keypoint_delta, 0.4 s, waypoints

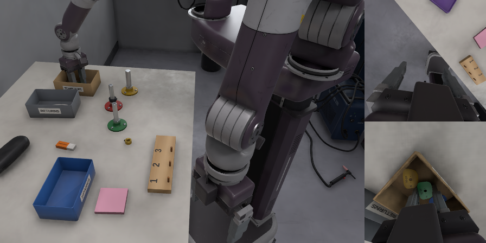R -403 642 1002, 1 100 -1, 60 0 80, 35. L 81 468 299, 0 100 0, -56 0 83, 94. Base. Camera 1465, 2 64 77, 100 -4 0

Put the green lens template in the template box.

R500506500505500507495501494 L500500500501500500501500500 B500500500
